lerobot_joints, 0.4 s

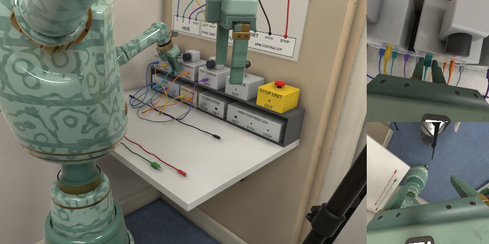R joints 141 64 -118 122 153 -115 92, 349 -297 451, 0 0 -100, 0 -100 0, 110. L joints -2 31 43 99 58 -102 36, 341 643 175, 39 30 -87, 61 -79 0, 20. Torso joints 439. Base. Camera 205 -861 611, 11 90 -43, 99 -10 4
{"right_j1.pos": 140.9, "right_j2.pos": 64.2, "right_j3.pos": -117.7, "right_j4.pos": 121.8, "right_j5.pos": 152.9, "right_j6.pos": -115.1, "right_j7.pos": 91.6, "right_grip.pos": 100, "left_j1.pos": -2.3, "left_j2.pos": 31.1, "left_j3.pos": 42.7, "left_j4.pos": 98.8, "left_j5.pos": 58.0, "left_j6.pos": -101.6, "left_j7.pos": 35.9, "left_grip.pos": 19, "t1.pos": 439.2, "forward.pos": 0.0, "left.pos": 0.0, "turn_left.pos": 0.0}

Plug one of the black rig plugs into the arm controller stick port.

{"right_j1.pos": 140.9, "right_j2.pos": 64.3, "right_j3.pos": -117.7, "right_j4.pos": 121.9, "right_j5.pos": 152.9, "right_j6.pos": -115.1, "right_j7.pos": 91.6, "right_grip.pos": 100, "left_j1.pos": -3.1, "left_j2.pos": 31.1, "left_j3.pos": 43.4, "left_j4.pos": 100.2, "left_j5.pos": 59.6, "left_j6.pos": -102.6, "left_j7.pos": 35.7, "left_grip.pos": 29, "t1.pos": 439.2, "forward.pos": -0.2, "left.pos": -0.2, "turn_left.pos": 0.0}
